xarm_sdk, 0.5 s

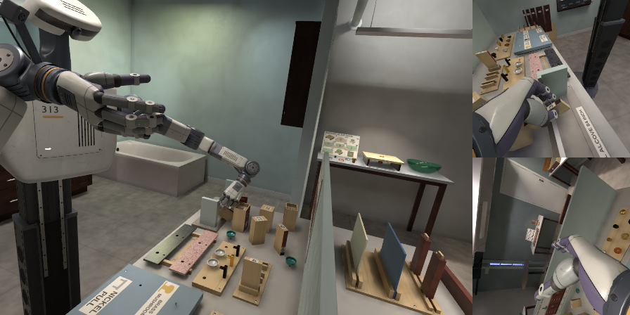R 499 -18 566, 44 89 12, 83 -35 -43, 96, tips 15 -12 123, 21 106 124, 4 106 125, -13 107 122, -28 104 102. L 235 558 85, -43 -15 -89, -33 94 0, 5, tips 16 -35 124, 24 -55 125, 6 -54 125, -10 -40 61, -21 -40 55. Base. Camera 878 -285 579, -55 80 -24, 80 59 11
right.set_servo_cartesian([498.7, -17.6, 565.8, -74.4, -63.6, -40.1])
right.set_gripper_position(850)
right.move_thumb(14.9, -12.0, 123.1)
right.move_index(21.1, 105.7, 124.2)
right.move_middle(3.9, 106.3, 125.3)
right.move_ring(-12.6, 106.7, 121.6)
right.move_little(-28.1, 104.4, 102.2)
left.set_servo_cartesian([234.6, 557.7, 84.9, 179.7, -27.1, -160.8])
left.set_gripper_position(40)
left.move_thumb(15.5, -35.2, 124.1)
left.move_index(23.6, -55.2, 125.1)
left.move_middle(5.7, -54.1, 125.2)
left.move_ring(-9.9, -40.3, 60.6)
left.move_little(-20.9, -39.7, 54.8)
base.move(0.0, 0.0, 0.0)

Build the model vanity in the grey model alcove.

left.set_servo_cartesian([227.6, 555.0, 92.5, 179.6, -22.8, -161.2])
left.set_gripper_position(0)
left.move_thumb(17.3, -51.3, 118.4)
left.move_index(22.1, -47.5, 122.2)
left.move_middle(5.3, -45.9, 121.2)
left.move_ring(-9.8, -41.2, 56.6)
left.move_little(-21.2, -40.5, 52.1)
base.move(0.0, -0.1, 0.0)
